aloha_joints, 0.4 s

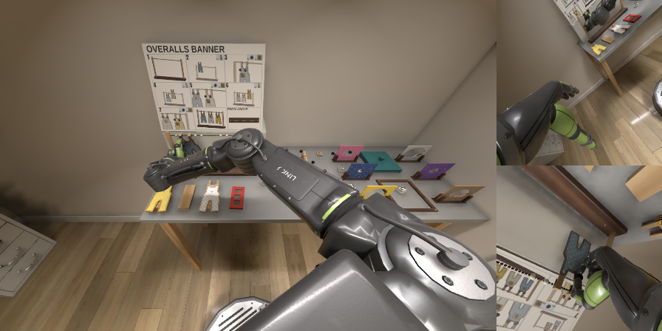R joints 85 -1 -116 59 21 -79 -61, 699 -79 170, 81 -44 38, 39 -9 -92, 4, tips 18 33 106, 18 59 108, 6 44 64, -11 43 57, -21 41 52. L joints 137 106 -108 105 106 -89 -31, 327 484 239, 0 -1 -100, -81 58 -1, 96, tips 15 12 123, 21 -106 124, 4 -106 125, -13 -107 122, -28 -104 102. Torso joints 439. Base. Head -30 44. Camera 92 -36 562, 63 -36 -69, -49 -87 0
[2.391, 1.858, -1.878, 1.824, 1.851, -1.548, -0.548, 1.00, 0.015, 0.012, 0.123, 0.021, -0.106, 0.124, 0.004, -0.106, 0.125, -0.013, -0.107, 0.122, -0.028, -0.104, 0.102, 1.490, -0.023, -2.027, 1.035, 0.358, -1.382, -1.062, 0.04, 0.018, 0.033, 0.106, 0.018, 0.059, 0.108, 0.006, 0.044, 0.064, -0.011, 0.043, 0.057, -0.021, 0.041, 0.052, 0.439, 0.000, 0.000, 0.000, -0.517, 0.767]

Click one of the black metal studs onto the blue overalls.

[2.390, 1.855, -1.880, 1.824, 1.850, -1.545, -0.546, 1.00, 0.015, 0.012, 0.123, 0.021, -0.106, 0.124, 0.004, -0.106, 0.125, -0.013, -0.107, 0.122, -0.028, -0.104, 0.102, 1.493, -0.018, -2.021, 0.995, 0.363, -1.342, -1.084, 0.00, 0.020, 0.050, 0.097, 0.022, 0.041, 0.097, 0.006, 0.046, 0.063, -0.010, 0.043, 0.056, -0.022, 0.041, 0.051, 0.439, 0.000, 0.000, 0.000, -0.516, 0.767]
